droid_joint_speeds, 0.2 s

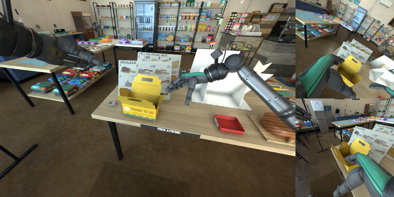R joints 52 55 -27 98 99 -75 16, 495 -191 266, -26 55 -79, 91 42 0, 96, tips 15 -12 123, 21 106 124, 4 106 125, -13 107 122, -28 104 102. L joints 62 43 -21 123 60 -83 97, 495 105 426, 25 -82 -51, -93 -36 12, 96, tips 15 12 123, 21 -106 124, 4 -106 125, -13 -107 122, -28 -104 102. Torso joints 239. Base. Camera 123 -12 532, 80 -11 -59, -13 -99 1

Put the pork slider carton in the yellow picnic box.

[0.00, 0.00, 0.00, 0.00, 0.00, 0.00, 0.00, 0.00, 0.000, 0.000, 0.000, 0.000, 0.000, 0.000, 0.000, 0.000, 0.000, 0.000, 0.000, 0.000, 0.000, 0.000, 0.000, -0.18, 0.09, 0.05, -0.25, 0.40, 0.23, -0.99, 0.00, 0.000, 0.000, 0.000, 0.000, 0.000, 0.000, 0.000, 0.000, 0.000, 0.000, 0.000, 0.000, 0.000, 0.000, 0.000, 0.000, 0.000, 0.000, 0.00]
